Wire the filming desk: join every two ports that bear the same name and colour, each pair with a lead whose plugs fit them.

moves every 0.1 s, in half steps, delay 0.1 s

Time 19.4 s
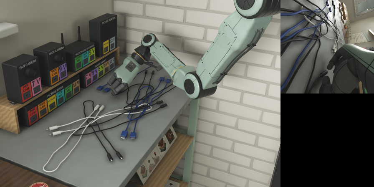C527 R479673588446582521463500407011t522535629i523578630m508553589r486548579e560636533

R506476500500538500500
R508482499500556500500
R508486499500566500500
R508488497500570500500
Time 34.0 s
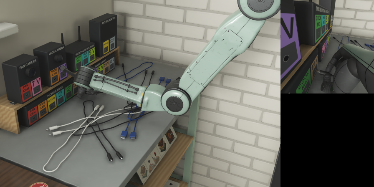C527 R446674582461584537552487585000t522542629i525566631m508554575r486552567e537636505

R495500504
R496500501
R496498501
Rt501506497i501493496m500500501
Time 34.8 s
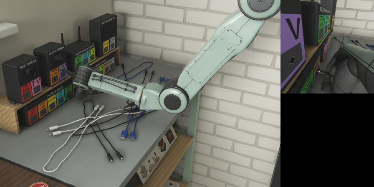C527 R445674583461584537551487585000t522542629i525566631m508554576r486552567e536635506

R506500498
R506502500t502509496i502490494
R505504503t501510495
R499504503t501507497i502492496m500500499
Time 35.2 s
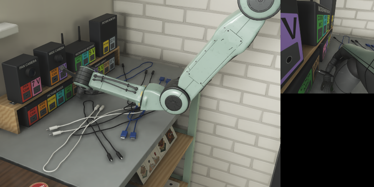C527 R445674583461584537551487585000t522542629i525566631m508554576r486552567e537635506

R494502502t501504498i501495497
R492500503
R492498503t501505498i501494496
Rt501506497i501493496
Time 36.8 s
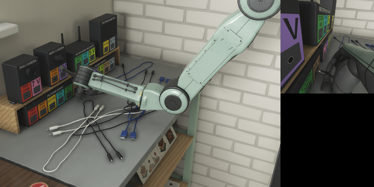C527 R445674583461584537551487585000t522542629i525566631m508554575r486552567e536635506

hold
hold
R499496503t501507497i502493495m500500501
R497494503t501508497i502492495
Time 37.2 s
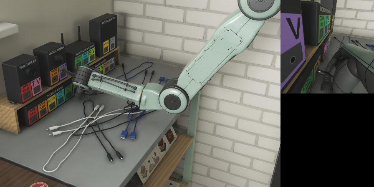C527 R445674583461584537551487585000t522541629i525566631m508554575r486551567e536635506

R496492501t501509496i502491494
R498492501t502510495i502490493
R498494501t502511495i502489493
hold
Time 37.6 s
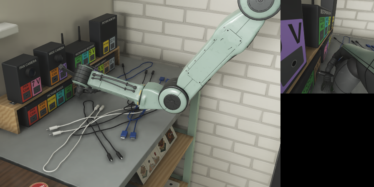C527 R444673583461584537551487585000t522542629i526566631m508554576r486552567e536635506

Rt502512494i501488493
hold
hold
R508498497
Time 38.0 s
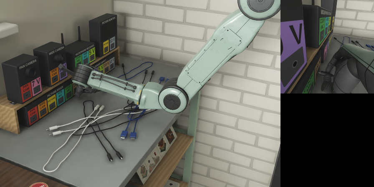C527 R444673583461584537551487585000t521542629i525566631m508554576r486552567e536635506

R516498492
R522500491t502509496i502491495m500500499
R522502489t501506498i501494497
R513500494
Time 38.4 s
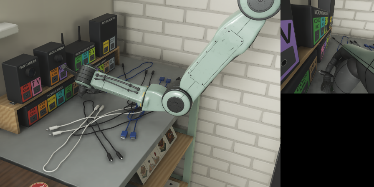C527 R448672581461584537551487585000t522542629i525566631m508554576r486552567e538636505

hold
hold
hold
R494506502501500502500
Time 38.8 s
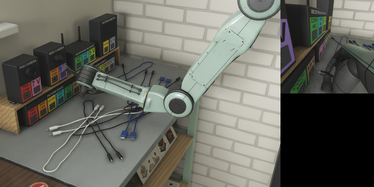C527 R449672581461584537551487585000t522542629i524566632m508554575r486552567e540637504

R486510503501500504500
R483506506501500504500
R484502508
R487500506
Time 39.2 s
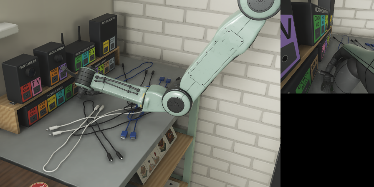C527 R446674582459583538552487585000t522542629i524566632m508554575r486552567e538636505

R491498505
R495500504
R495500504
Rt501507497i501492496m500500501
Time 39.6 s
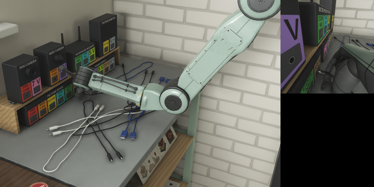C527 R444674583459583538552487585000t522542629i524566632m508554575r486552567e536635506

R496498501t502508496i502491495
Rt502509496i502490494
Rt502510495i502489493
Rt502512494i502488492
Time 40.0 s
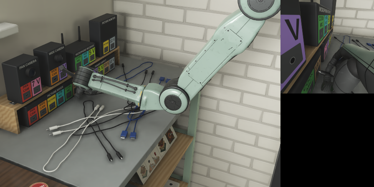C527 R444674583459583538552487585000t522542629i524566632m508554576r486552567e536635506

R496496501
R496494501
R496492501
R496492501
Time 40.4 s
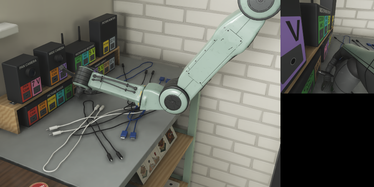C527 R444674583459583538552487585000t521542629i524567632m508554576r486552567e536635506

R496492501
hold
hold
hold
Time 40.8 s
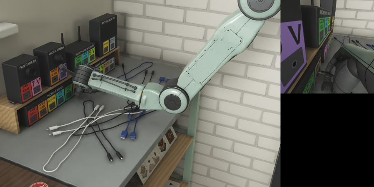C527 R444673583459583537552487585000t521542629i524567632m508554576r486552567e536635506

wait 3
Rt503515493i503485491r500500501
R498498501500502500500t504523487i505477484m500499501
R496498501t505528482i506473479m500500501
R494496502t506529482i506472478
R493494504501502502500t506529481m500500499
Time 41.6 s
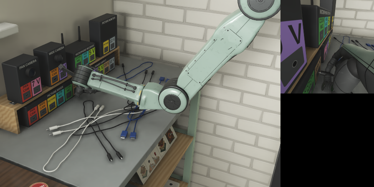C527 R444673583460583538552487584000t521543629i525566632m508554577r486552568e535635506

R489494506501504502500m500500499r500500499
R485494507501504502500
R484494509500504500500
R480494511
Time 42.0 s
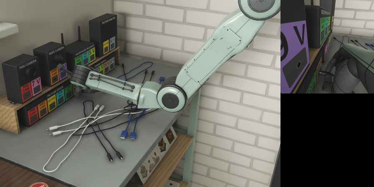C527 R443673583460583539554487583000t520543629i524567632m508554576r486552567e534633506

R477494512501502502500
R482498510i507471477
hold
hold
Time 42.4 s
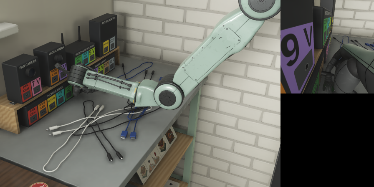C527 R441672584461583539555487582000t518544628i524567633m508554576r486551567e531632507

R492498507
R499500503
R503500501
R504500501
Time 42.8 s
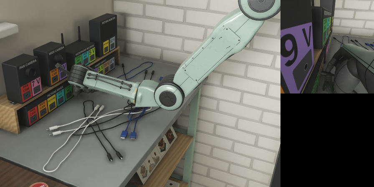C527 R442672584460583539555487582000t519544628i524567633m508554576r486551567e532632507

hold
R503500501
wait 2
R501500502t507527483i506474479m500500501r500500501
R499500503t505515492i503486489m500499506r500498505
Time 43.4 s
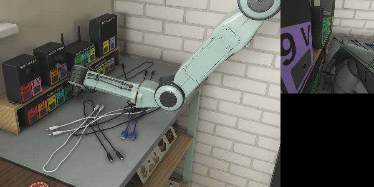C527 R442673583460583539555487582000t519543629i525566633m508554576r486551567e532633507

Rt503500498i500502496m499499510r500497508
R497500503t503494500i499508498m499501509r500499507
R501498502t503494500i499509498m500500507r500499507
R509498497t502494501i499508500m500500503r500499506
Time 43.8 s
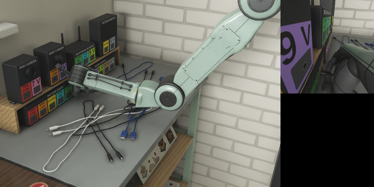C527 R442673584460583539555487582000t521542628i525569630m508553585r486549574e532632507

R523498488t500498500i499503500m500500502
R532492483i499500500m500499502r500500502
R542478480
R545464477i500499500
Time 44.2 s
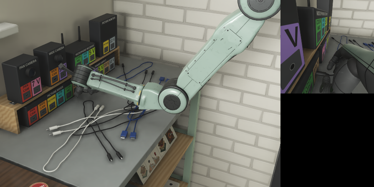C527 R446672582460583539555488582008t523537628i524576630m508553588r486548580e536635505

R538460481
R525462487
R513478494
hold
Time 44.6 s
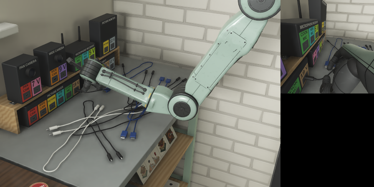C527 R454663578460583539555488582007t522537628i524575630m508552590r486548580e543639503

R500500500
hold
R501498502500498500500t500497500i500503500
R509498516497492499500t500494500i499506500
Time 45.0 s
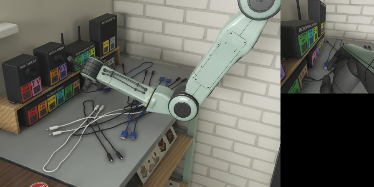C527 R455663577460583539555488582007t522537628i524575630m508552590r486548580e544639502

R520496534494484496500t500491501i499509500
R531496549491472492500t500489501i499510500
R537494561491462491500t499489503i498511503
R542492568491458491500t497489509i497511509
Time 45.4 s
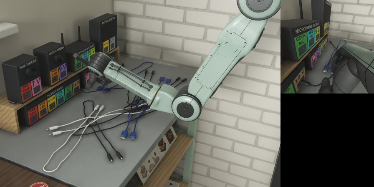C527 R458662583459586531544489589020t522529629i523584630m508552590r486548580e548641505

R544492570490456489500t496489514i498508512
R543492572491454486500t498491515i499507515
R544492574493456485500t502490511i500511511
R544492576495456485500t502488506
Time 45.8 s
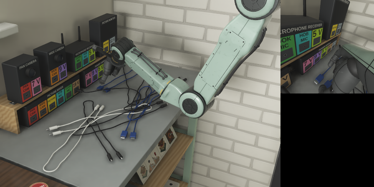C527 R468661598460591510511494599041t519515643i520597643m508552590r486548580e555642513

R544492576495454485500t502488503i500512502
R545492578497452484500t500489501i500511501
R547494579498452482500t500489500i500512500
R546494582498452482500t499488499i500511499
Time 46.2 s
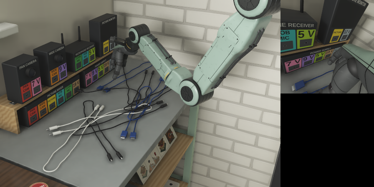C527 R478659614471595494476499597062t521501649i520612650m508552590r486548580e556637527

R544492582501452483500t499489498i500509498
R546494582503452482500
R546496580505452484500
R542496577507452483500
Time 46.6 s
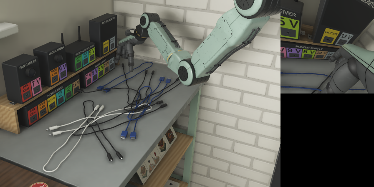C527 R489659632489598485442505581080t520488648i520622649m508552590r486548580e556627546

R539498573509456484500
R535498568508460487500
R531502561509462489500
R525504555509468491500
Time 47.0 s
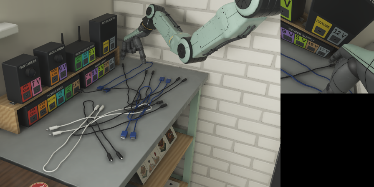C527 R498658648505599489419510558080t520487647i520621650m508552590r486548580e556611563

R516508541506482494500
R509510528503492497500
R505508515
hold
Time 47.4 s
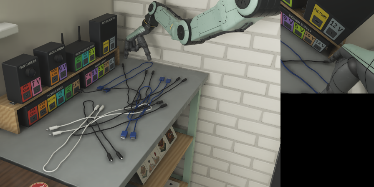C527 R503660658511599494411513544080t520487647i520621650m508552590r486548580e555598572

hold
hold
hold
hold
